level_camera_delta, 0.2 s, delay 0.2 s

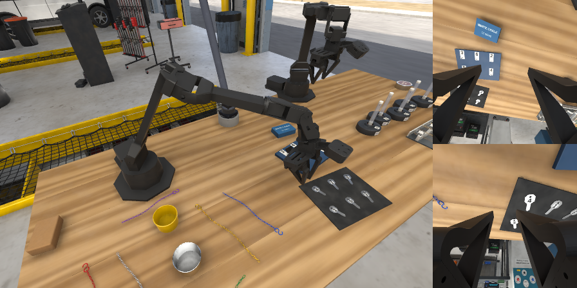R 243 485 406, 19 95 -23, 76 1 65, 32. L 364 319 741, -3 100 2, 79 1 62, 66. Camera 566, -3 64 77, 100 5 0

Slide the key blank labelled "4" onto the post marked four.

R546531525499500499501
